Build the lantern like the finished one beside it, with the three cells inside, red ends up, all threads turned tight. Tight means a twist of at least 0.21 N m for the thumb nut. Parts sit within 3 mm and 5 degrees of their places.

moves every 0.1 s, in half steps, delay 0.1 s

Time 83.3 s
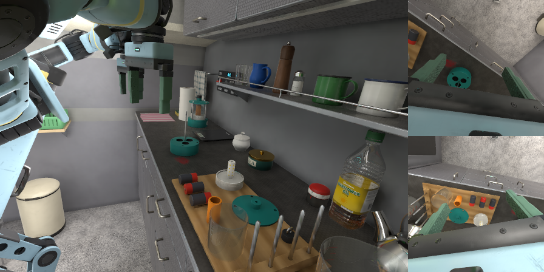C518 R471520364500600499427501569110e454485292 L434529445500600500427500568110e368489484

hold
B505500498
B516501495
B532502490
B546502485
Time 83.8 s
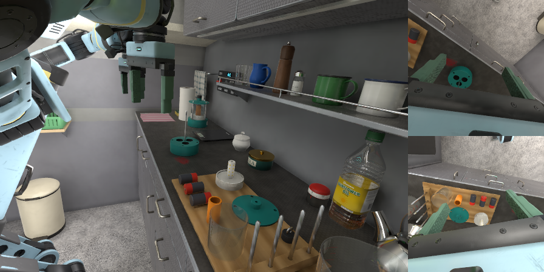C518 R473520365501600500428501569110e455485293 L436528446501600501427500569110e370488486

B554502482
B556503481
B552503483
B543502486
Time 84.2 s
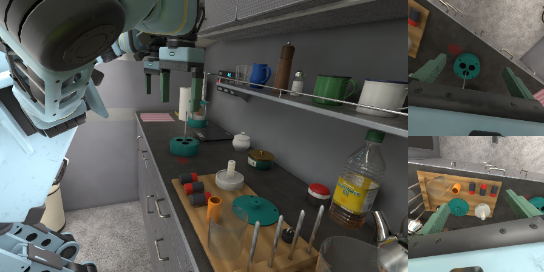C518 R488521377500600499432500573110e465485304 L456529460500600500431500572110e390489501

B530501490
B514500495
hold
hold
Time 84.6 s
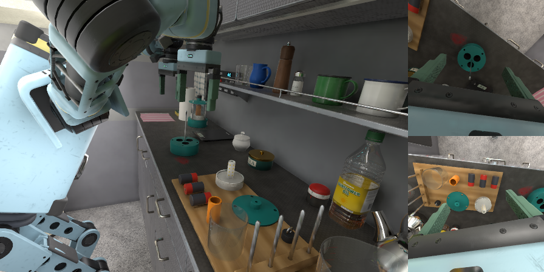C518 R496521383500600499433501575110e472485311 L466529467500600500433500574110e403489510

hold
hold
hold
hold
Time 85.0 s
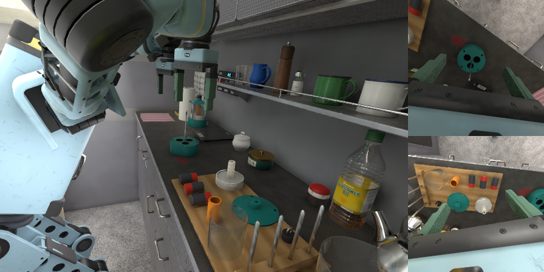C518 R495520382500600499433501575110e472485311 L464529466500600500433500574110e402488510

hold
hold
hold
hold
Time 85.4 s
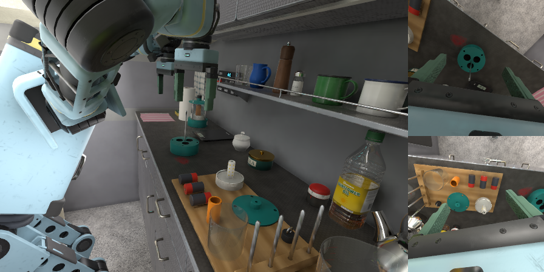C518 R495520382500600499433501575110e472485311 L464529465501600500433500574110e402489510

R500492500e498494498 L500490500e504504500
R498476498e496478498 L498474498e506502501
R496458498502500498500e492460495 L498456498502500498500e506490497
R496446498e490446495 L498444498e503476492
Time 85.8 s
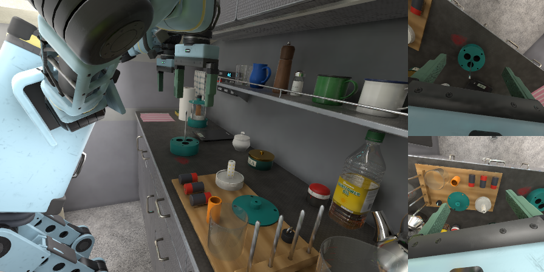C518 R494517381500600500433500575110e471483311 L464525465501600500433500574110e403489510

R498442498500500498500e488440497 L498442498502500498500e499468490
R500450498500500498500e490444499 L498452498e495468489
R500462500e492450497 L498462500e493470489
R500462500e492448497 L500462500e491466487
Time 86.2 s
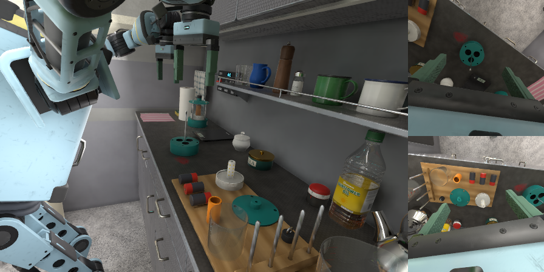C518 R494505381502600501433501575110e469471310 L464513465502600502433500574110e403483508

R500462500e492446497 L500462500e492468485
R502466500e492444499 L500468500e490470483
R504478502498500502500e496444504 L502482502498500502500e490478483
R506496505498500504500e501462506 L506502505498500504500e495496487
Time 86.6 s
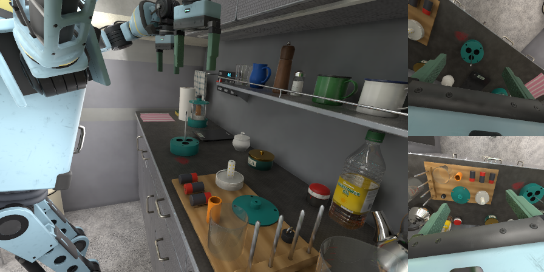C518 R494497381502600501433501574110e467459310 L464505465502600502433500574110e401475504

R506506505e506488505 L506510505
hold
hold
hold
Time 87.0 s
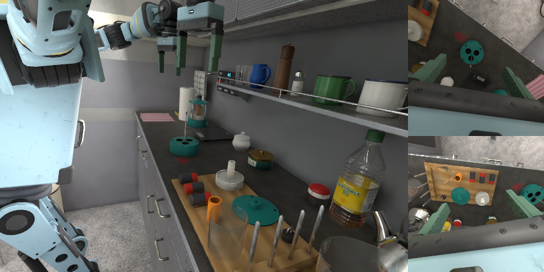C518 R495498382500600499433500574110e468455311 L465507466500600500433500574110e401475503

R502520496508496505460 L477502508e482494520
R511546495515492512460 L458512518e461486540
R517568492520488516460 L443518524e444476552
R519580490526486519460 L433520527498500500500e438482556
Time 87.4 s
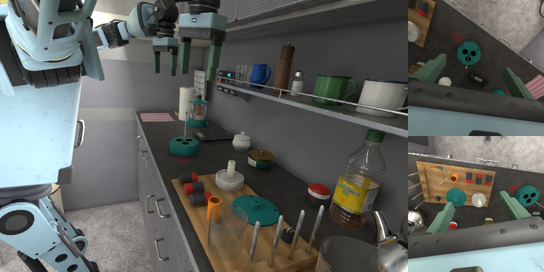C518 R496504381494600507431491572082e470461308 L459508468501600501433500574110e397474507

R525590489519490508472 L422522530
R534596488502498486500e500554480 L414524533
R542606484487508470500e483492488 L405530538
R549608479475520455500e488464501 L397530543
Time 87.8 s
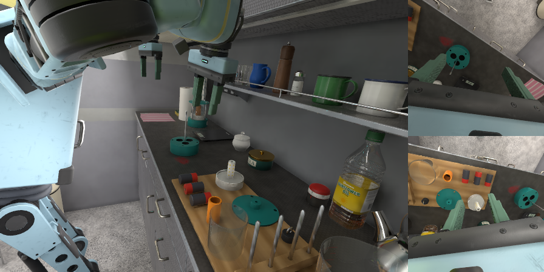C518 R503525378494599515427486567046e475483301 L442514475501600500433501574110e383473520

R549602477471524455500 L403528538
R534574482477518475500 L433520525
R519546488484512498500 L462512514
R511534487485510508500e530542517 L473508511
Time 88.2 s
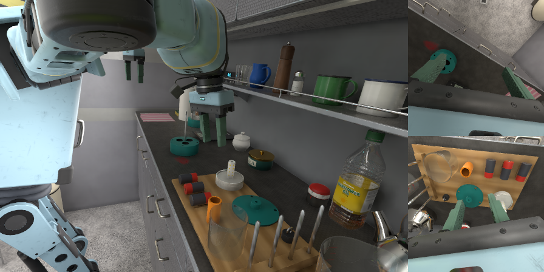C518 R511543375517598496437514576046e477482303 L424519482501600500433501574110e366478530

R507534487485508510500e526522521 L473508511
R507532489485510508500 L470508513
R507534491485510508500 L468510513
R507532493487510511500 L470508513
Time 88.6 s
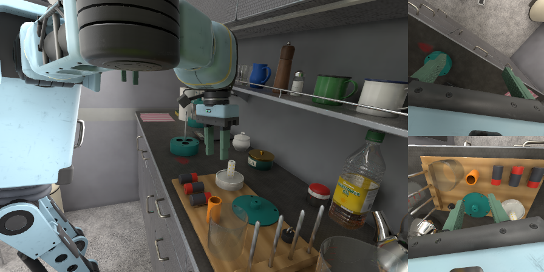C518 R513551372509598484441518579046e483486308 L418521484501600500433501574110e360480533

R504542502490512521500e530446562 L464512514
R502552514491516529500e539440587 L458514518
R501556524492518533500e544456599 L456514519
R499560530494522538500e547480606 L458514520
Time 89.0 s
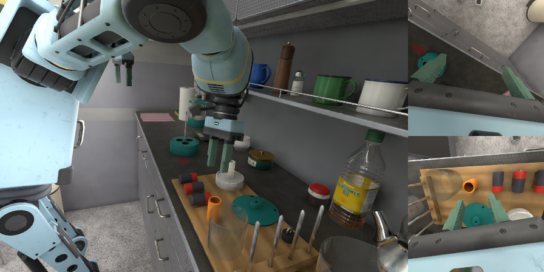C518 R514561374491597476447515583046e489475321 L410524487501600500433501574110e352482536

R495566544499528546500 L460512516
R495566550503530543500e541530601 L469508511
R494556534505518525500e525530563
R495536513503506506500 L496500502
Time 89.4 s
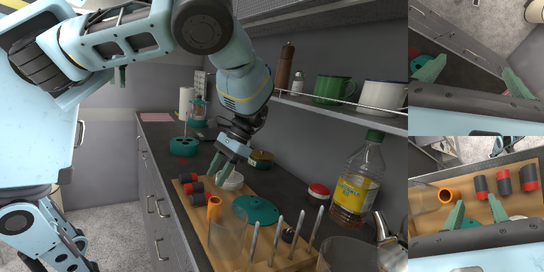C518 R513574384458589481461502592046e499477344 L403526491501600500433501574110e343485538

R494520499
R498508498500500500500
hold
hold
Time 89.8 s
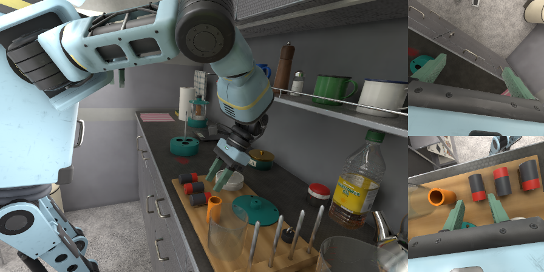C518 R513578384457588482461500592046e500480347 L402526490501600500433501574110e342484538

hold
hold
hold
R490484497503500494500
R476464495505500487500
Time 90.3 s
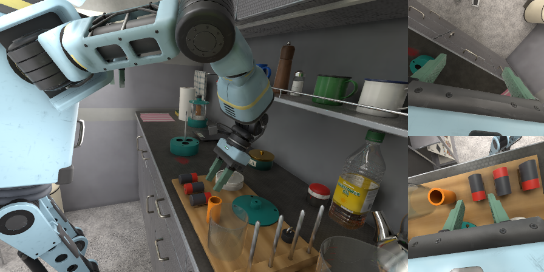C518 R513578384457589482461500592046e500480347 L402526491501600500433500574110e342484538

R463442490510500479500e464472406
R455430487513500473500e454500370
R453428489513500471500e448530370 Le498498500
R459434491511500473500e450564386
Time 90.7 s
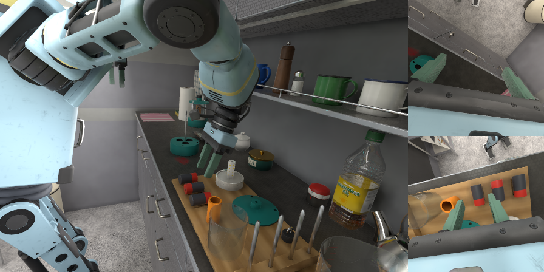C518 R505565382474596489461500592046e493476328 L402526491501600500433501574110e342484537

R466450494508500481500e462574419
R478462498505500487500e475558451
R488480497
R496492498500500498500
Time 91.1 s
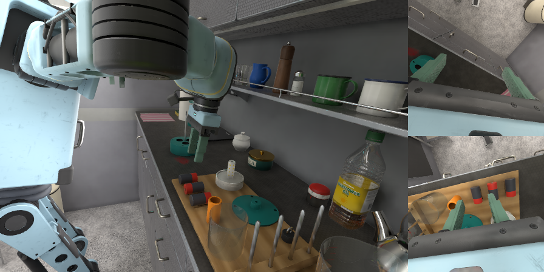C518 R498555380487599495462500592046e485489310 L402526491501600500432501574110e342485538

hold
hold
hold
R500502498
R504502496500502500500
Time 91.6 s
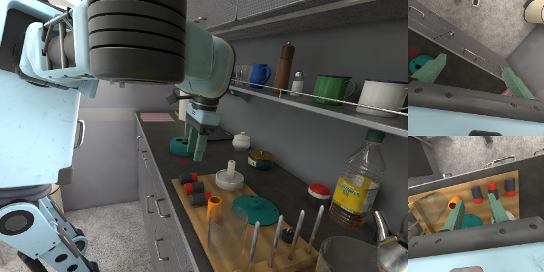C518 R498554380488599495462500592046e484490309 L402526491501600500433500574110e342484538

R507504493
R511506487500504500500e497520492
R514508485500506500500e495526489
R514510485500506500500e495532489
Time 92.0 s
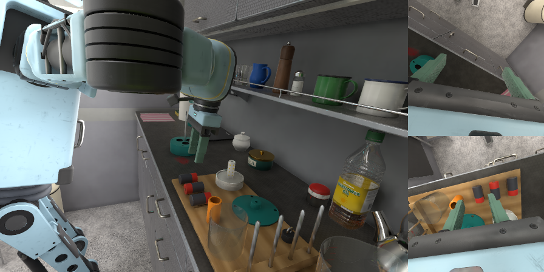C518 R500555378488599495463500593046e484493308 L402526491501600500433501574110e342484538

R513516487500504500500e495542491
R513518493e494550495
R510520499500502500500e500554500 Le500496498
R510520505e503556508
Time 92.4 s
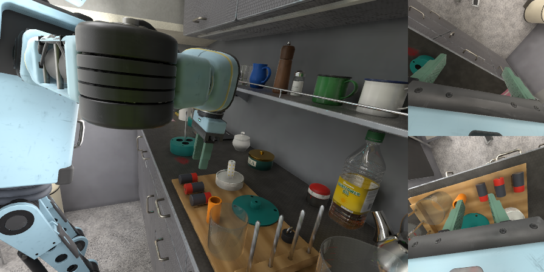C518 R503558376487599496466500594046e482502306 L402526491501600500433501574110e342485538

R509520513500498500500e506554515
R504524517500496502500e510554521
R506514521500496500500e510542521
R504512523500494500500e511536525
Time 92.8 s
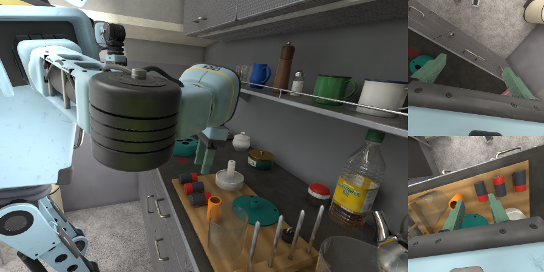C518 R504562378487599496466499594046e483513308 L402526491501600500433500574110e342484538

R504508521498494500500e512528523
R504504519498496500500e510520519
R502506514500496500500
hold
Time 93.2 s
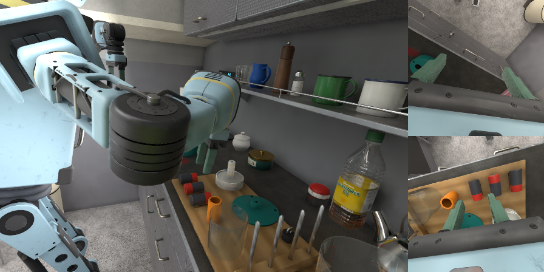C518 R505564382487599495462500593046e486520313 L402526491501600500433500574110e342484538

R500500502
hold
R500500500
hold
R499502506498500502500
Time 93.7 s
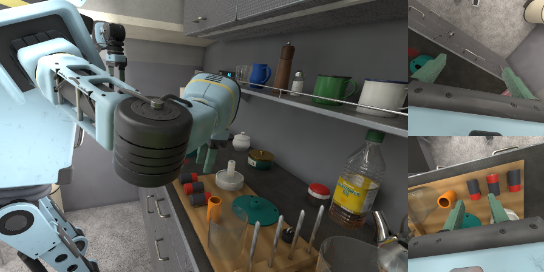C518 R505565383487599495461500592046e486521314 L402526491501600500433500574110e342484538

R497510528495500508500e516526536
R494520554492500515500e529538566
R491530584489500525500e542540599
R489538603487500531500e545532622
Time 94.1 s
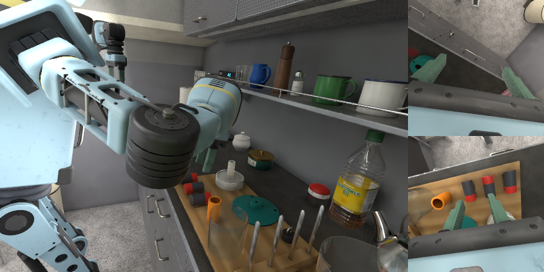C518 R505567388481598492461500592046e489525322 L402526490501600500433500574110e342484537

R489538605487498531500e539518627
R488536589489498527500e528506610
R490536555492500515500e515498566
R493532523e507494527
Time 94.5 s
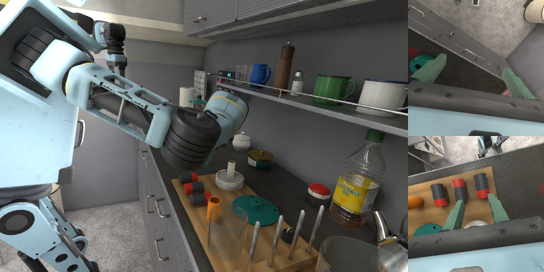C518 R502575410460590483461500592046e498530347 L402526491501600500433500574110e342484538

R497518506500500500500e504490504
R498510500e502492498
hold
hold
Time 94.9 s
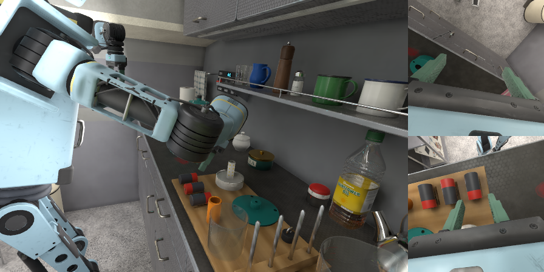C518 R501579413458589481461501592046e499529351 L402526490501600500433500574110e342484538

hold
R497520494500502502500
R493542487502504502500
R491548487
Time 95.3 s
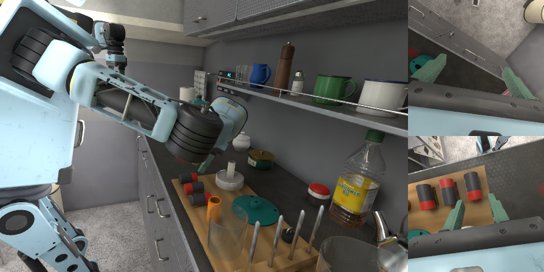C518 R501582412457588482462500592046e499529351 L402526491501600500433501574110e342484537

R493540493
R494526497
R498512500
hold
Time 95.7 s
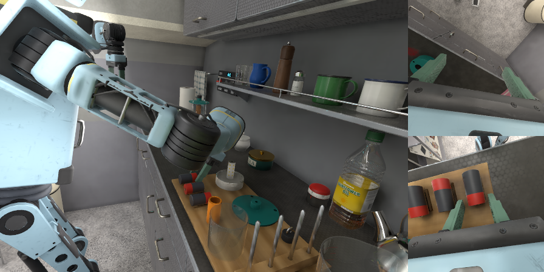C518 R500590410457588483462500593046e497532349 L402526491501600500433501574110e342484538

hold
R498500500500500500460
R498500500500500500460
R500500500500500500460
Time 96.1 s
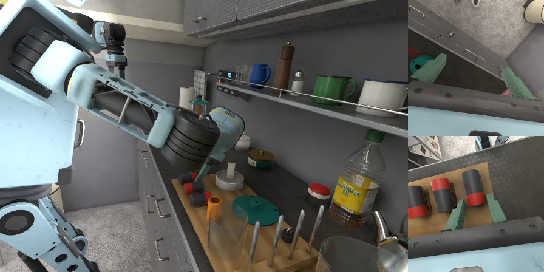C518 R500590411457588483462500593034e497532349 L402526491501600500433500574110e342484538

hold
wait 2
R500478504
R499454512501498494500
R498434540511492477500
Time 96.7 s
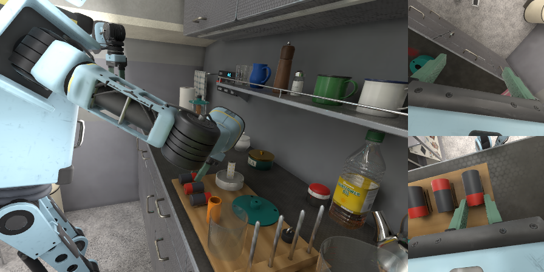C518 R499588411457588483463500593032e497532349 L402526491501600500433500574110e342484538

R494428570518486460500
R490422589525480450500
R490418595528480447500
R491416598532480449500
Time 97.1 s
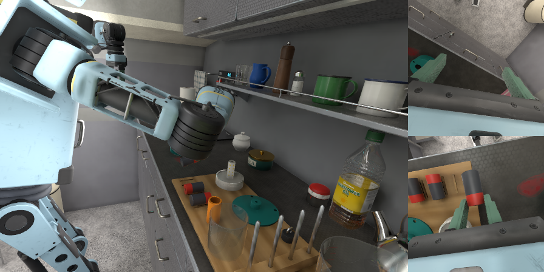C518 R499573424483598491454500589032e500527353 L402526491501600500433500574110e342484537

R491414600534480449500e510472553
R489412599536480450500e510470555
R487412599537478452500
R485414601541478452500
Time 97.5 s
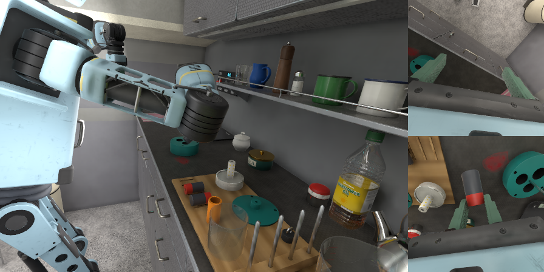C518 R497555445521597515441500581032e502521364 L402526491501600500433500574110e342484538

R485410605546478451500
R480418607543478454500
R478428608541480460500
R478450610540482464500e486504553
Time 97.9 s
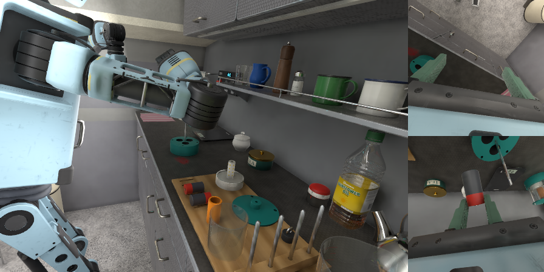C518 R493537467547574548429500570032e502519376 L402526491501600500433500574110e342484538

R479476604540482468500e485516543
R485528567526488479500e486536521
R493582525e486554498
R502602502e486554484
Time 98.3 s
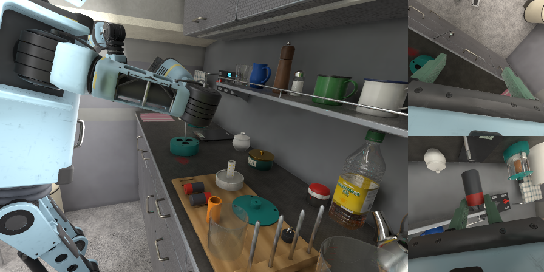C518 R489533488554548569421500561032e499522385 L402527491501600500433500574110e342484538

R502606496e486552482
R500604498e484548484
R498596500e483546486
R498570500e487534491
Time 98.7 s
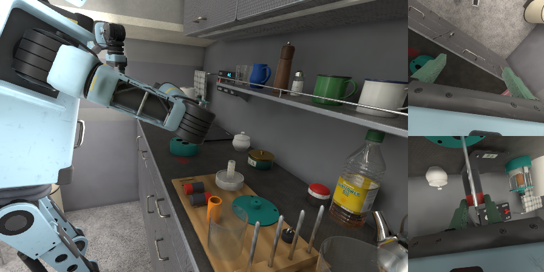C518 R489555488554547570421500561032e495533382 L402526491501600500433500574110e342484538

R498552498e491522493
R500524498e496510496
R500508500
hold
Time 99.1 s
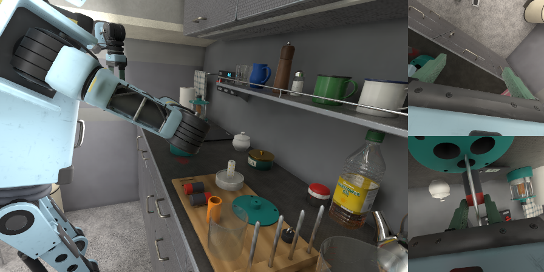C518 R489566488554546570421500561032e493538381 L402526491501600500433500574110e342484537

hold
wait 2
R500502498
R502506498
R502510496
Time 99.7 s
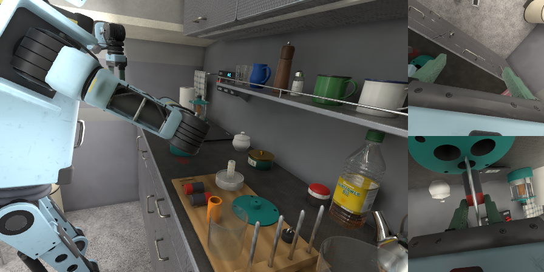C518 R489566488554547570421500561032e493539381 L402526491501600500433501574110e342484538

R502512496
R502512498
R500512500
R498510500
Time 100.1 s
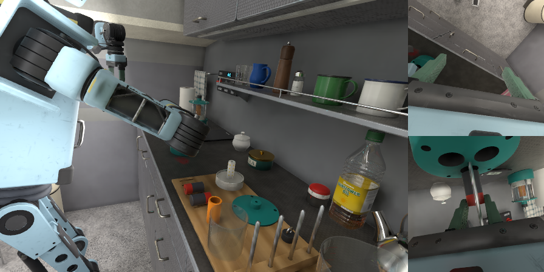C518 R490569487554547570421500561032e493540380 L402526491501600500433500574110e342484538

R498510500
R500508500
hold
hold
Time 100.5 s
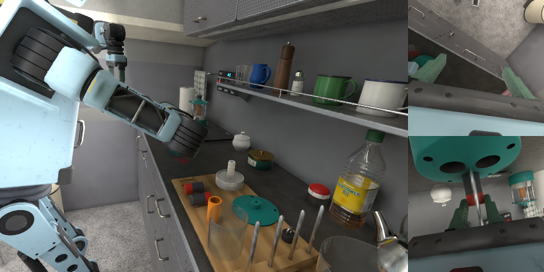C518 R490571487554547570421500561032e492541380 L402526491501600500433500574110e342484538

hold
R500520500
R500540500
R498544498
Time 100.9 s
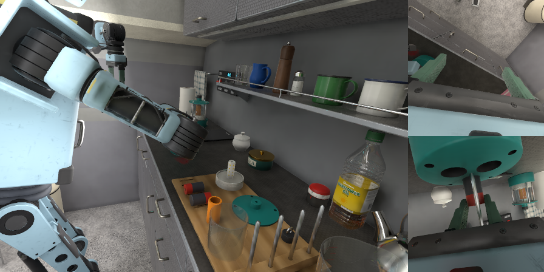C518 R490574487554547570421500561032e492542379 L402526491501600500433501574110e342484538

R500532500e494508497
R500522500
R500508500
R498504498
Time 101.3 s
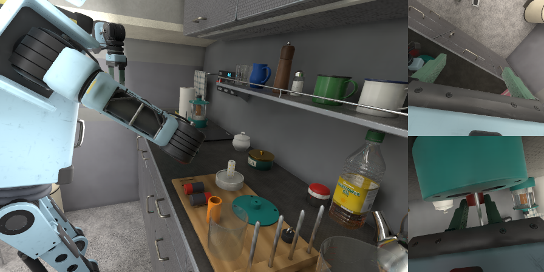C518 R490580487554547570421500561032e490544379 L402526491501600500433500574110e342484537

hold
hold
R500500500500500500510
R500500500500500500507
hold
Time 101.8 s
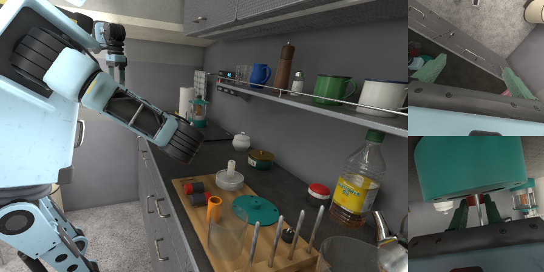C518 R490581487554547570421500561034e490545379 L402526491501600500433500574110e342484537

hold
R498498498
R490486485
R479474468500500500507
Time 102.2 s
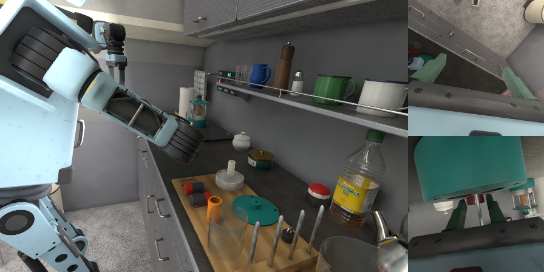C518 R490580487554547570421500561039e490545379 L402526491501600500433500574110e342484537

R470462446498500502500
R470458426496504504500e519484456
R496474403487512511500e522474442
R524496386478518520500e524470430
